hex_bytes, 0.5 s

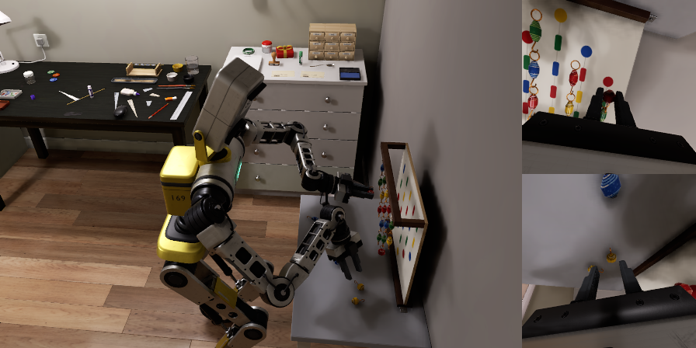R 265 1141 970, 34 88 -33, 78 -6 62, 37. L 351 1022 1220, 97 21 -11, 12 0 99, 21. Base. Camera 1205, -2 61 80, 100 3 0

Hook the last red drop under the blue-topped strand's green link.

70C8848C99328BC8D5AA0800800800800800800DA8800800800
